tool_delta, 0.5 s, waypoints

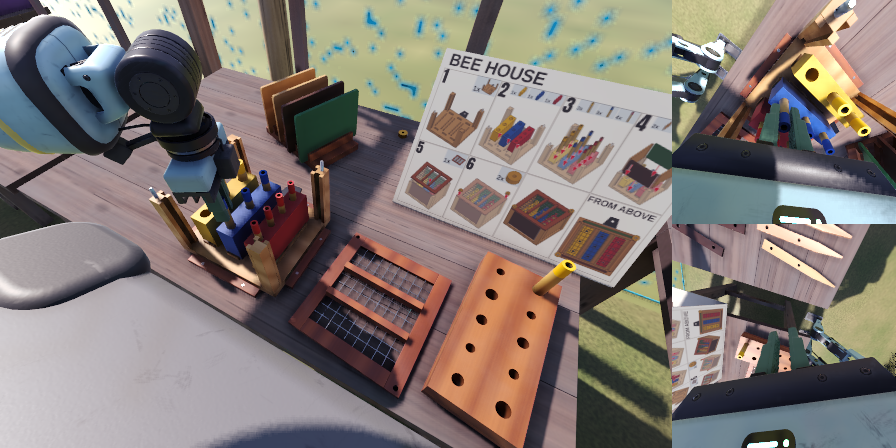R 474 182 29, 0 100 0, 3 0 -100, 14. L -180 355 313, 0 100 0, -3 0 100, 14. Base. Head 29 52. Camera 484, 0 78 62, 100 0 0

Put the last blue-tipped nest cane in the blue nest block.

R500500500 L500500525500500500494 B500500500
